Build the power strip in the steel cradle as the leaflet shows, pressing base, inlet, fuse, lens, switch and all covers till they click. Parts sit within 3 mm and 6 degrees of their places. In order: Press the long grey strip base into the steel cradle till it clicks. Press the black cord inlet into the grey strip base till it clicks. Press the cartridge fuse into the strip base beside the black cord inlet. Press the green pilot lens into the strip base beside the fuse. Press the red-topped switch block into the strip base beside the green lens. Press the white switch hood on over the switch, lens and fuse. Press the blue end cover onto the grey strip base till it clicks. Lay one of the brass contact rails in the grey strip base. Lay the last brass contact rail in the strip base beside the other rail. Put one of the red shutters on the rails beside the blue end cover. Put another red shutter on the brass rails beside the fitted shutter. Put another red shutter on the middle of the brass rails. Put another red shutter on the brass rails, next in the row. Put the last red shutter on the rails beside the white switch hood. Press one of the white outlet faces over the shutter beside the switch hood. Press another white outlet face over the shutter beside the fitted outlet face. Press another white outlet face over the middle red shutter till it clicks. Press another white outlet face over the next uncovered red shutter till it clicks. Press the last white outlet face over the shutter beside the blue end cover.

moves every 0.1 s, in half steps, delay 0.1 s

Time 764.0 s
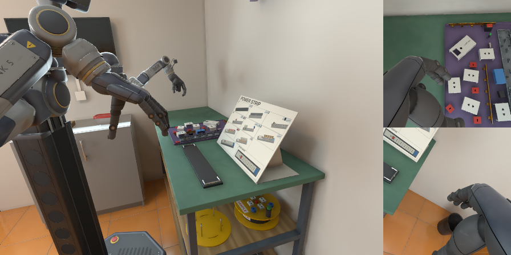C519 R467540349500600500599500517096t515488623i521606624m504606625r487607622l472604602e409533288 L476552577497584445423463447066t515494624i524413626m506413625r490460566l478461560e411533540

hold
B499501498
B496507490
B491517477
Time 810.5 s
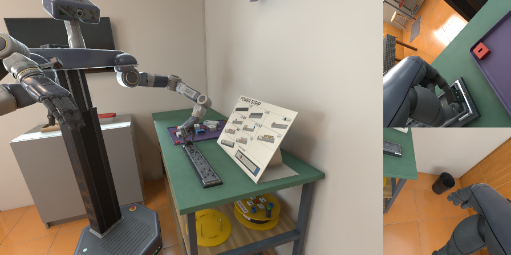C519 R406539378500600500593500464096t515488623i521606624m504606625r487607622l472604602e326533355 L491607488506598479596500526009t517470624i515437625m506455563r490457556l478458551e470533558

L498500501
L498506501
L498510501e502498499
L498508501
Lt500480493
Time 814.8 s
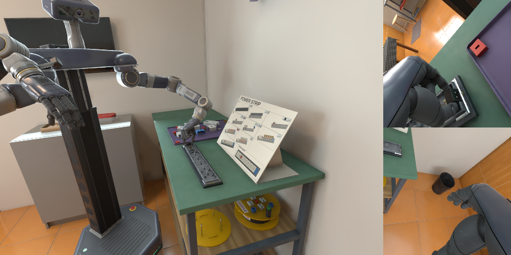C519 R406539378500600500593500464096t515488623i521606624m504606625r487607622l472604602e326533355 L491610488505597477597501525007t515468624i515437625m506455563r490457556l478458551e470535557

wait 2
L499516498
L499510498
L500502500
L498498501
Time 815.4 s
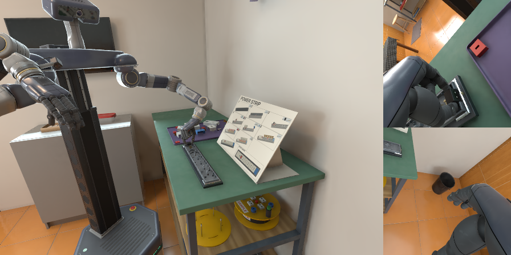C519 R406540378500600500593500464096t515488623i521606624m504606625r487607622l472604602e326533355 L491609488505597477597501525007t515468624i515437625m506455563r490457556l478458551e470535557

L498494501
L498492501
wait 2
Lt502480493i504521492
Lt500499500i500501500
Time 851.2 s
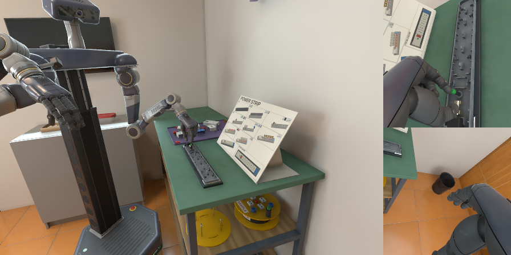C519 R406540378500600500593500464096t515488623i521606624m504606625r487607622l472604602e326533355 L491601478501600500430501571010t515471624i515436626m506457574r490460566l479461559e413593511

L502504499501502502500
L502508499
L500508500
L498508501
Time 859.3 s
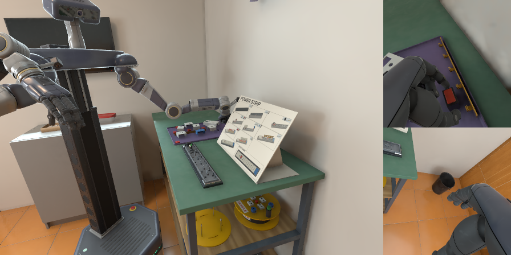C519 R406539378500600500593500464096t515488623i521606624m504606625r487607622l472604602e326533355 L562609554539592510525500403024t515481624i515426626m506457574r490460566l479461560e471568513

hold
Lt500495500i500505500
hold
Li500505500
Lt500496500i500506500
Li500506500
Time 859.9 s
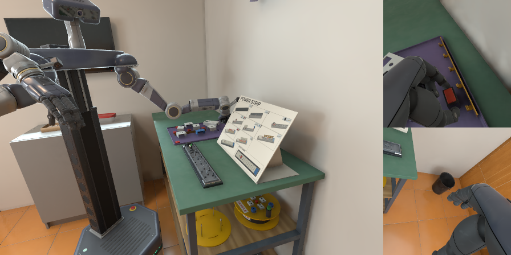C519 R406539378500600500593500464096t515488623i521606624m504606625r487607622l472604602e326533355 L562609554539592510525500403017t515476624i515431626m506457574r490460566l479461560e470568513

Lt500497500i500506500
Lt500496499i500505498
Lt501488497i501512496m500500497r500500498l500500498
Lt502481495i503518494r500500497
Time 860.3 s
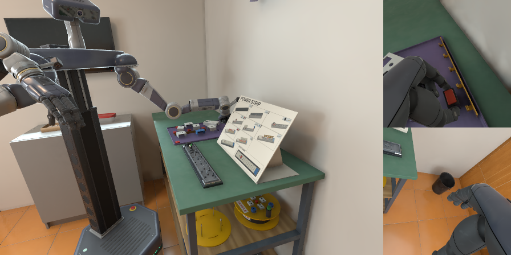C519 R406539378500600500593500464096t515488623i521606624m504606625r487607622l472604602e326533355 L562609554539592510525500403015t515475624i515434626m506457574r490460566l479461560e471568513

Lt502480494i503518494m500500497l501500497
L497486500t502480494i503519494m500500497r500500497
L497466500m500500497r500500497l501499498
L489448495500506500500m500500497l501500498
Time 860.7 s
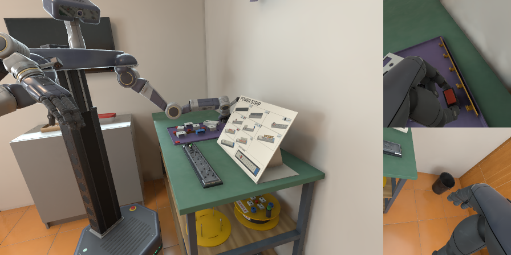C519 R406539378500600500593500464096t515488623i521606624m504606625r487607622l472604602e326533355 L562608554539592510525500403013t515474624i515435625m506456570r490460562l479460557e471568513

L476440490500512500500m500500497r500500497l500500498
L473452490500512500500
L484476494m500500497r500499497l500500498
hold
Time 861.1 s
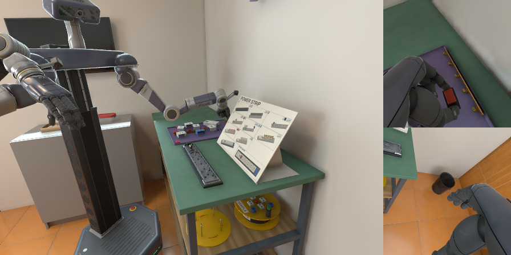C519 R406539378500600500593500464096t515488623i521606624m504606625r487607622l472604602e326533355 L558597552540591508519500402013t515474624i515434625m506456567r490460559l479460554e467571512

Lm500500497r500499498l500499498
hold
hold
L475480486500512500500m500499499r499499499l500499499
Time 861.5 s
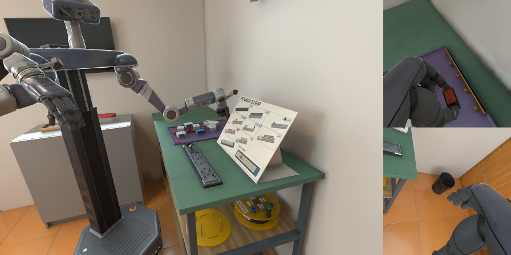C519 R406539378500600500593500464096t515488623i521606624m504606625r487607622l472604602e326533355 L558597551539592507518500402013t515474624i515434625m506456564r490459557l478459552e467572512

L450466467500524500500
L433470454500532500500
L427482449500536500500
L427490446500538500500
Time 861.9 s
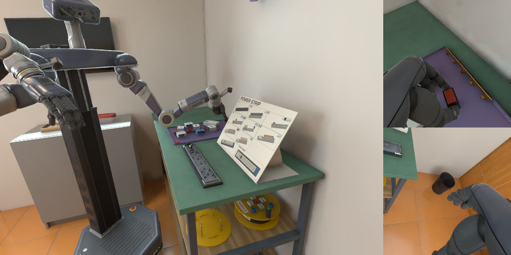C519 R406539378500600500593500464096t515488623i521606624m504606625r487607622l472604602e326533355 L549592545540591501503500400014t515474624i515434625m506455563r490458556l478458551e458579511

L429494445500538500500
L431496441500538500500
L432498438500538500500
L433500437500538500500
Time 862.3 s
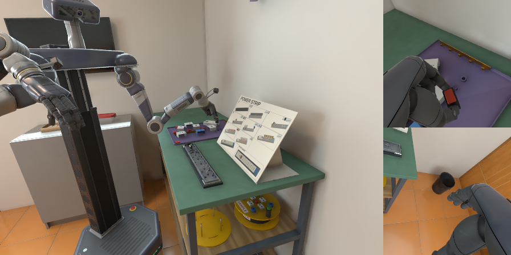C519 R406539378500600500593500464096t515488623i521606624m504606625r487607622l472604602e326533355 L534590533540591491475501403014t515474624i515434625m506455563r490458556l478458551e441588510

L434500439500538500500
L438500436500538500500
L438502434500538500500
L441504431500538500500
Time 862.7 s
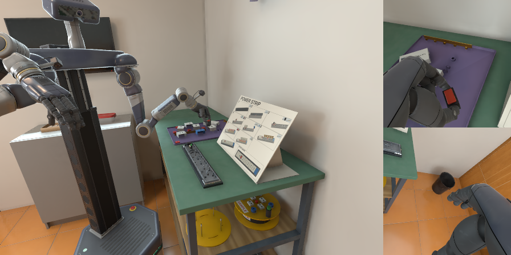C519 R406539378500600500593500464096t515488623i521606624m504606625r487607622l472604602e326533355 L518590516535591479446502416014t515474624i515434625m506455563r490458556l478458551e421593510

L444504432500536500500
L447504429500536500500
L451506427500538500500
L455508424498538501500t500481495r500499499
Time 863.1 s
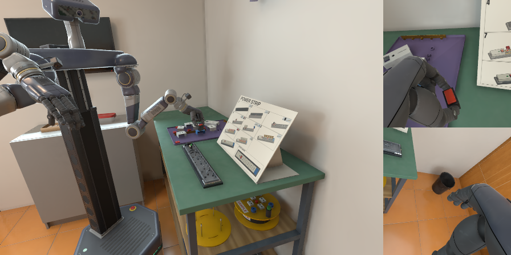C519 R406540378500600500593500464096t515488623i521606624m504606625r487607622l472604602e326533355 L507591502530591472427503431014t515474624i515434625m506455563r490458556l478458551e411593511

L462508422498538501500
L466512418500538500500
L474518418500536500500
L484526423500534500500
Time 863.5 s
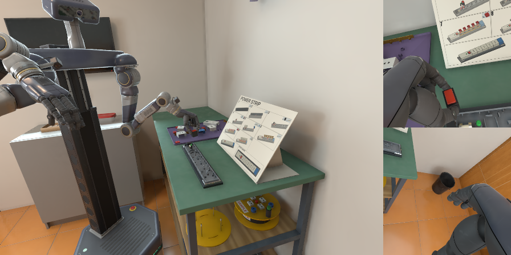C519 R406540378500600500593500464096t515488623i521606624m504606625r487607622l472604602e326533355 L497594482519592464409502458014t513474624i515434625m506455563r490457556l478458551e402592513

L494532433500530500500t503480494
L499540457498518501500
L499540481497508500500
L499524496499504498500
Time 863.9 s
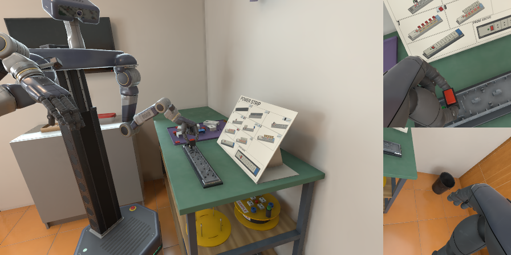C519 R406540378500600500593500464096t515488623i521606624m504606625r487607622l472604602e326533355 L496600470512592462403502474014t514474624i515434625m506455563r490457556l478458551e402592514

hold
L500500503
hold
hold
L500504503
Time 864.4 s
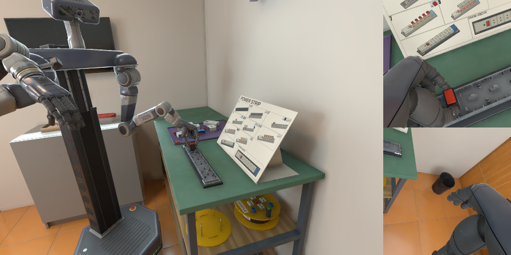C519 R406540378500600500593500464096t515488623i521606624m504606625r487607622l472604602e326533355 L496603469512591461403503476014t514473624i515434625m506455563r490457556l478458551e400591515

L500508503500498500500
L500510503
L498508501
L500508503
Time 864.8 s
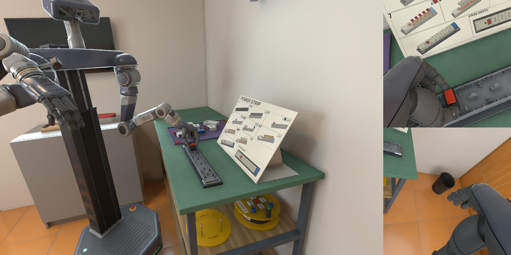C519 R406540378500600500593500464096t515488623i521606624m504606625r487607622l472604602e326533355 L496605469512592462403502475014t514473624i515434625m506455563r490457556l478458551e399591515

L500508503
hold
hold
hold
L500498503
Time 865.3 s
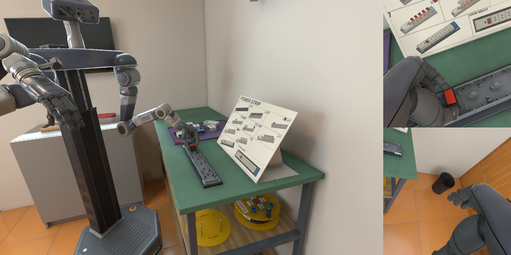C519 R406540378500600500593500464096t515488623i521606624m504606625r487607622l472604602e326533355 L496606469513591461403503475014t514474624i515435625m506455563r490457556l478458551e398591515

L500494503
L500494503
hold
hold
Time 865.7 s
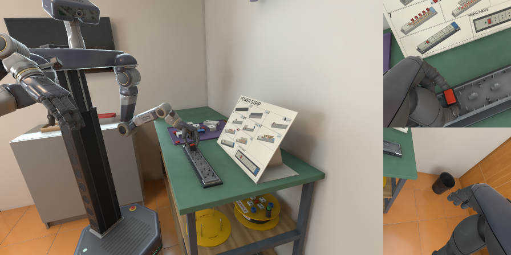C519 R406540378500600500593500464096t515488623i521606624m504606625r487607622l472604602e326533355 L496605469512592462403503475014t514474624i515434625m506455563r490457556l478458551e399591515

L497498502
hold
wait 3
L501500502
hold
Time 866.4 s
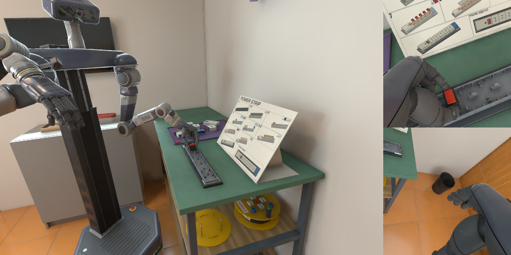C519 R406540378500600500593500464096t515488623i521606624m504606625r487607622l472604602e326533355 L496605469512592462403503475014t514474624i515434625m506455563r490457556l478458551e399591515

L500500503
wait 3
L500506503
L500510503500500497500
L500508503
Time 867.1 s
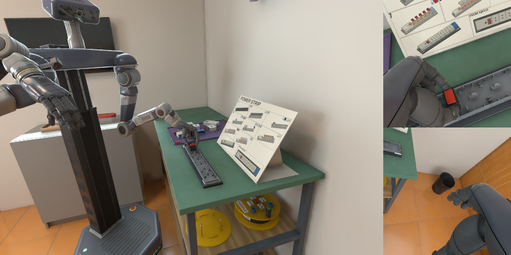C519 R406540378500600500593500464096t515488623i521606624m504606625r487607622l472604602e326533355 L496606470512592462403503475014t514473624i515434625m506455563r490457556l478458551e399591515

hold
hold
L500500503501498502500
L500496503
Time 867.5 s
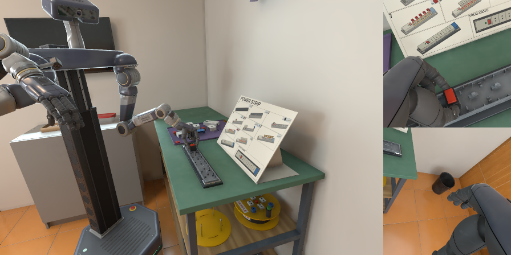C519 R406540378500600500593500464096t515488623i521606624m504606625r487607622l472604602e326533355 L496606469514591462403504475013t515473624i515434625m506455563r490457556l478458551e398591515

L500496503500500500500
L498496501
hold
hold
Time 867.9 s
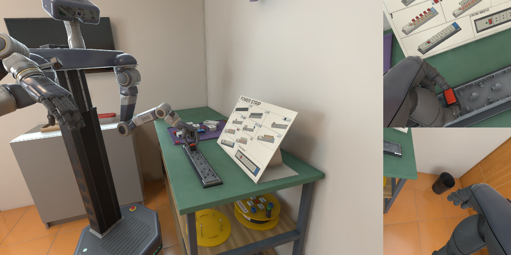C519 R406540378500600500593500464096t515488623i521606624m504606625r487607622l472604602e326533355 L496605470513592462403504475014t515473624i515434625m506455563r490457556l478458551e398591515

hold
L500500503502502499500
L500500503504502499500
L500506503
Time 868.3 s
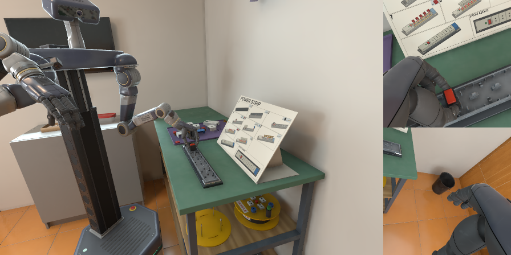C519 R406540378500600500593500464096t515488623i521606624m504606625r487607622l472604602e326533355 L496605470513592464403504476013t515473624i515434625m506455563r490457556l478458551e398591515

L500510500
hold
hold
L500508503
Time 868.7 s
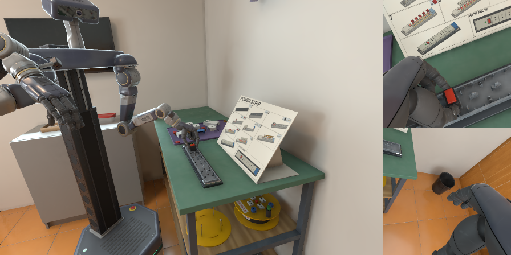C519 R406540378500600500593500464096t515488623i521606624m504606625r487607622l472604602e326533355 L496606470514592464403505476013t515473624i515434625m506455563r490457556l478458551e398591515

hold
L498506504
L498500504
L500496503
L500496503
hold
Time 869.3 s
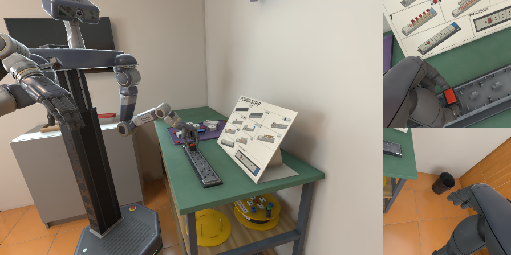C519 R406540378500600500593500464096t515488623i521606624m504606625r487607622l472604602e326533355 L496605470513592464403504476013t515473624i515434625m506455563r490457556l478458551e399591515

hold
hold
hold
L498500501503502498500
L498500501505502494500
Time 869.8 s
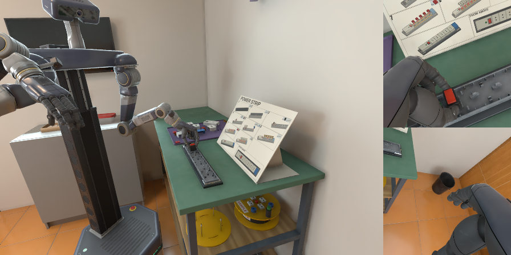C519 R406540378500600500593500464096t515488623i521606624m504606625r487607622l472604602e326533355 L496605470513592464403505476013t515473624i515434625m506455563r490457556l478458551e399591515

L500506500
L498510501
hold
L500508503
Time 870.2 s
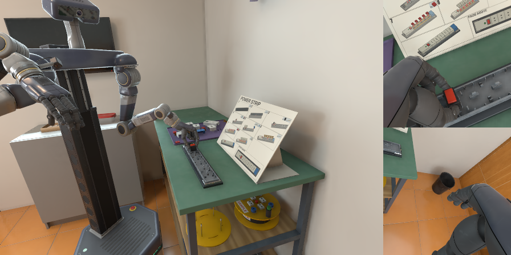C519 R406539378500600500593500464096t515488623i521606624m504606625r487607622l472604602e326533355 L496606470516593466403508477013t515473624i515434625m506455563r490457556l478458551e397590516

hold
hold
L500502503
L500496503
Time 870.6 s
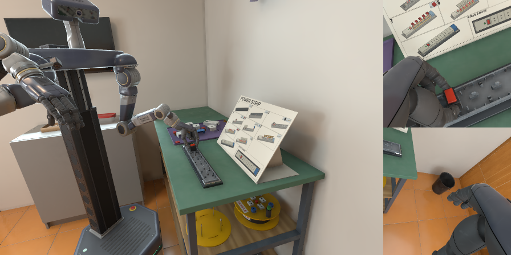C519 R406540378500600500593500464096t515488623i521606624m504606625r487607622l472604602e326533355 L496606469516593466403508477013t515473624i515434625m506455563r490457556l478458551e397591516

L500496503
hold
hold
L497498502503500500500
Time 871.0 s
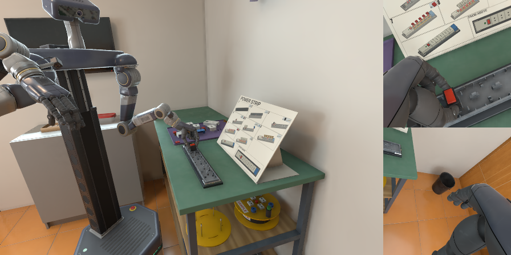C519 R406540378500600500593500464096t515488623i521606624m504606625r487607622l472604602e326533355 L496605470515593466403508477013t515473624i515434625m506455563r490457556l478458551e398591516

L497500502504498502500
L500506503
L500510503
hold
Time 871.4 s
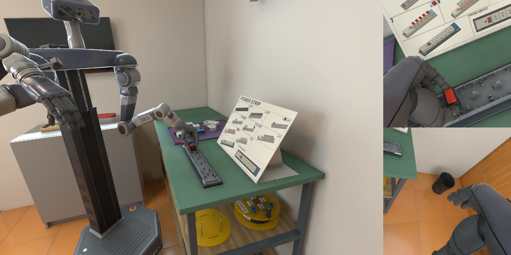C519 R406539378500600500593500464096t515488623i521606624m504606625r487607622l472604602e326533355 L495606470515593468403508476013t515473624i515434625m506455563r490457556l478458551e398591516

L500508503
L500508503
hold
hold
L500502503
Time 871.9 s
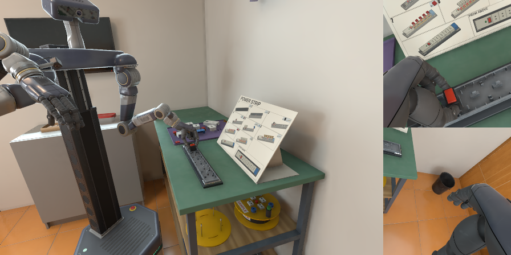C519 R406540378500600500593500464096t515488623i521606624m504606625r487607622l472604602e326533355 L495606470515593468403508476013t515473624i515434625m506455563r490457556l478458551e398591516

L500496503
L500496503
hold
hold
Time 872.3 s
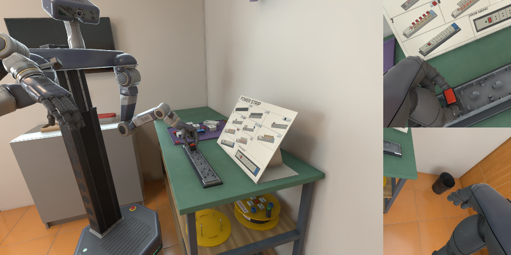C519 R406540378500600500593500464096t515488623i521606624m504606625r487607622l472604602e326533355 L496605470515594468403507476013t515473624i515434625m506455563r490457556l478458551e399591516

L500504503499500498500
L500510503
L500510503499500498500
Lt500481494
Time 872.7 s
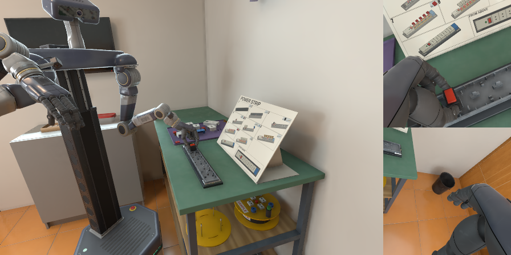C519 R406539378500600500593500464096t515488623i521606624m504606625r487607622l472604602e326533355 L496606470516593467403508476013t515473624i515434625m506455563r490457556l478458551e398591516

hold
hold
L500502503
L500496503
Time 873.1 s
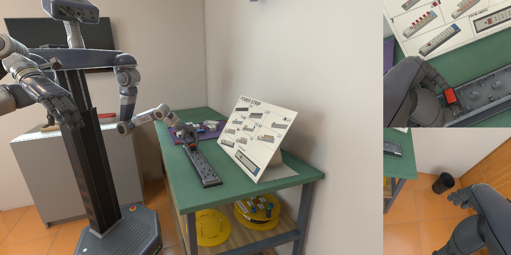C519 R406540378500600500593500464096t515488623i521606624m504606625r487607622l472604602e326533355 L496606470516593467403508476013t515473624i515434625m506455563r490457556l478458551e398591516

L500496503
hold
L500498503
hold
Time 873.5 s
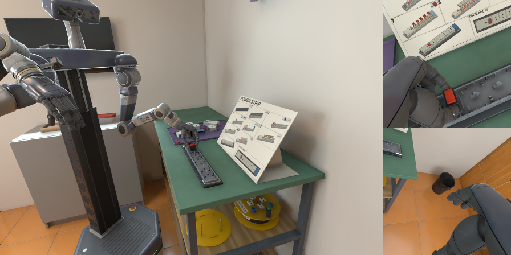C519 R406540378500600500593500464096t515488623i521606624m504606625r487607622l472604602e326533355 L496605470516593467403508476013t514473624i515434625m506455563r490457556l478458551e398591516

hold
L501500502492498496500
L501502502487496492500e472494498
L498508501489496495500
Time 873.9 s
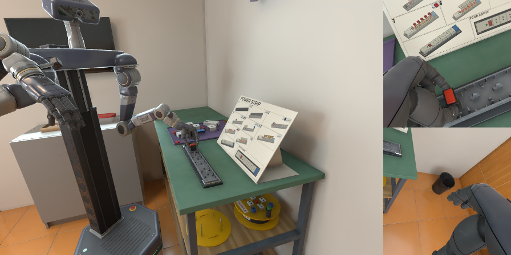C519 R406540378500600500593500464096t515488623i521606624m504606625r487607622l472604602e326533355 L496605470518592464404509475013t514473624i515434625m506455563r490457556l478458551e397590516

L498512501
L498512501
hold
hold
L498502501
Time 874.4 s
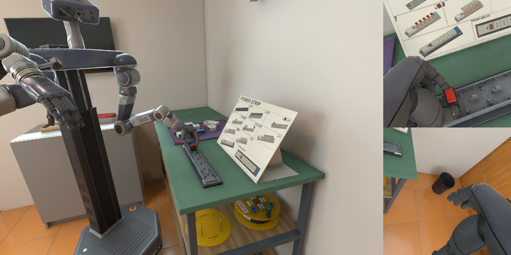C519 R406539378500600500593500464096t515488623i521606624m504606625r487607622l472604602e326533355 L496606470520590461404510473013t514473624i515434625m506455563r490457556l478458551e394590516

L498498501
L498498501500500500500
L498498501
hold
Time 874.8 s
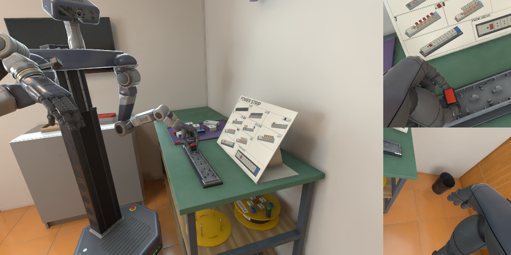C519 R406540378500600500593500464096t515488623i521606624m504606625r487607622l472604602e326533355 L496605470520590462404510473013t513473624i515434625m506455563r490457556l478458551e394590516

hold
L500498503495500503500
L500496503491498509500
L500498503488496511500
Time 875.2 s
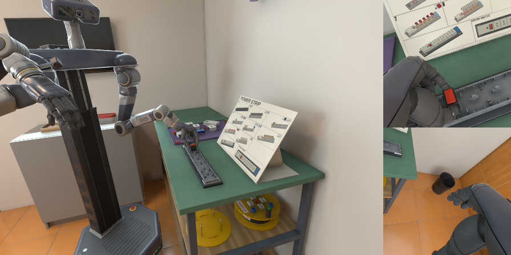C519 R406540378500600500593500464096t515488623i521606624m504606625r487607622l472604602e326533355 L496605469519590460404508473013t513473624i515434625m506455563r490457556l478458551e395590515

L500500503486496512500
L500500503490498510500t503481495
hold
hold
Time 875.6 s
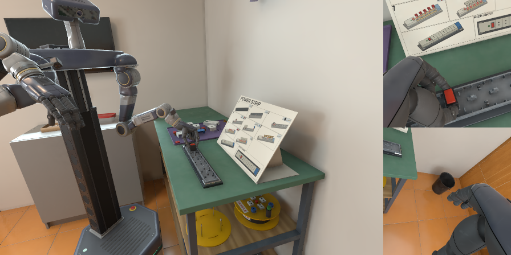C519 R406540378500600500593500464096t515488623i521606624m504606625r487607622l472604602e326533355 L496605469512588453404498471013t513473624i515434625m506455563r490457556l478458551e397591514

L498500501506500501500
L498500501510500503500
L500500500507500503500
L501502502
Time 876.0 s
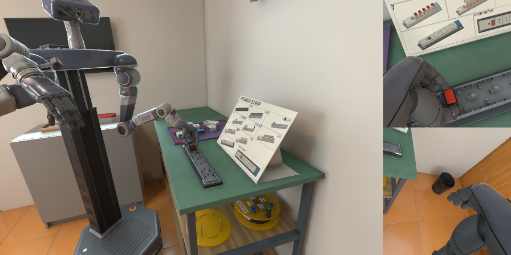C519 R406540378500600500593500464096t515488623i521606624m504606625r487607622l472604602e326533355 L496605469511590457404498471013t514473624i515434625m506455563r490457556l478458551e399591514

L500506503
L498508504
hold
L498506501
